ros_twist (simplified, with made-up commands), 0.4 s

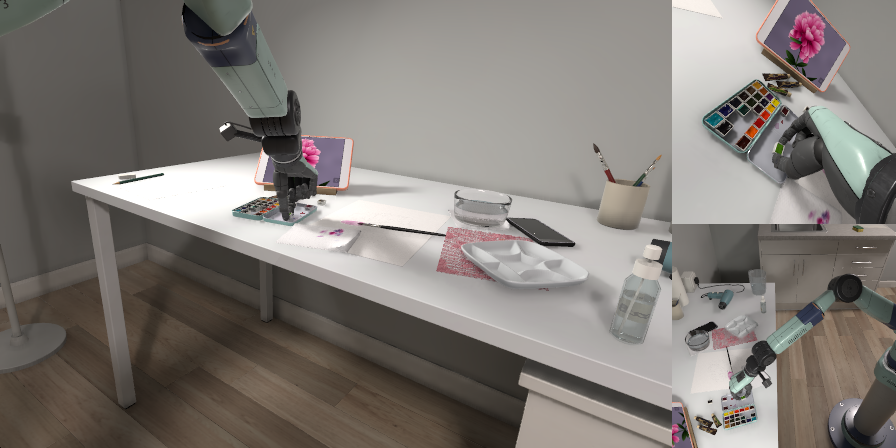R 447 615 756, 0 0 -100, 39 92 0, 7, tips 15 30 124, 16 61 125, 6 43 74, -10 40 65, -21 39 59. Camera 390 -219 1019, 18 93 -33, 98 -17 4

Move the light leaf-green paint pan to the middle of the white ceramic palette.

twist: {linear: {x: 0.000, y: 0.000, z: 0.017}, angular: {x: 0.00, y: 0.00, z: 0.00}}
gripper: {position: 0.000}
thumb: {thumb_x: 0.000, thumb_y: 0.008, thumb_z: -0.002}
index: {index_x: 0.001, index_y: -0.009, index_z: -0.002}
middle: {middle_x: 0.000, middle_y: 0.000, middle_z: -0.009}
ring: {ring_x: 0.000, ring_y: 0.000, ring_z: -0.006}
little: {little_x: 0.002, little_y: 0.000, little_z: -0.006}
